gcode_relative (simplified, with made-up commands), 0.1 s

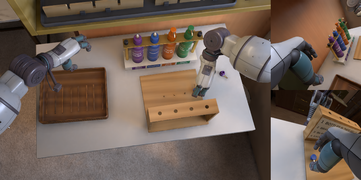R 641 -269 78, 2 -1 -100, -88 48 -3, 47, tips 21 25 153, 30 91 155, 6 94 154. L 756 235 268, 23 -21 -95, -71 63 -31, 67, tips 22 -14 153, 30 -102 155, 6 -102 154. Base. Camera 263 77 1195, 33 -4 -94, -13 -99 0

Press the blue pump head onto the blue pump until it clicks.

T1 G91 G1 X-0.1 Y1.1 Z0.8 A0.0 B0.0 C0.0 S33.7
T1 M100 (thumb) 0.0 1.5 0.0
T1 M100 (index) 0.0 2.2 0.0
T1 M100 (middle) 0.0 -3.6 0.0
